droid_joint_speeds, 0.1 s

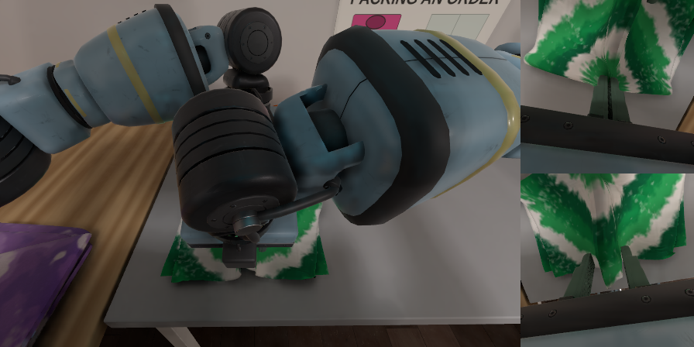R joints 142 11 -90 116 -92 89 105, 422 21 69, 30 1 -95, 1 -100 -1, 38. L joints 133 10 -82 74 103 -104 -113, 537 16 86, -17 0 -98, 0 100 0, 2. Torso joints 257. Base. Head 0 42. Camera 242 0 364, 74 0 -67, 0 -100 0

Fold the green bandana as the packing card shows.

[-0.03, -0.01, -0.16, 0.02, -0.11, -0.13, 0.04, 0.62, 0.01, 0.00, 0.01, 0.01, 0.01, -0.01, 0.01, 0.95, -0.006, 0.000, 0.000, 0.00, 0.00, 0.00]
